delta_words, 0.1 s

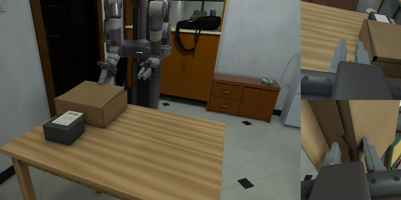R -252 390 1079, -25 72 -64, -25 -69 -68, 45. L -33 323 1032, -35 25 -90, -93 1 36, 20. Base. Camera 510, 2 41 91, 100 -4 0

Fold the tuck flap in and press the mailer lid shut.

R right 1 down 10 away 1 tipaway 0 close 1 L right 0
